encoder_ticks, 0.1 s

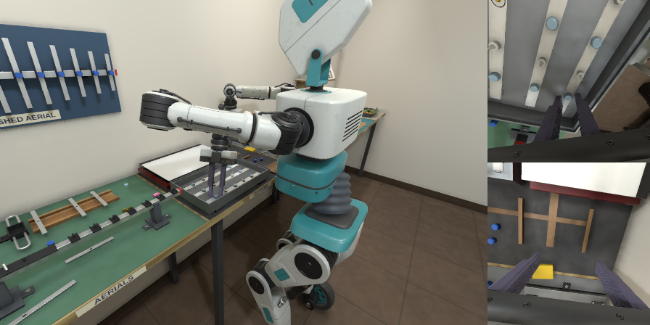R joints 92 20 -90 61 -93 96 -49, 586 -176 888, 0 -11 -99, 100 -1 0, 110. L joints 106 45 -118 129 -84 91 20, 289 257 838, -18 33 -93, -87 -49 0, 26. Torso joints 299. Base. Camera -232 754 1306, 56 -71 -42, -78 -63 3
3096,2280,1029,2745,986,3141,1494,110,3255,2565,709,3520,1094,3085,2270,26,299,0,0,2048

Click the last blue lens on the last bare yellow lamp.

3096,2280,1029,2745,986,3141,1494,110,3259,2566,712,3521,1099,3089,2270,26,299,0,0,2048
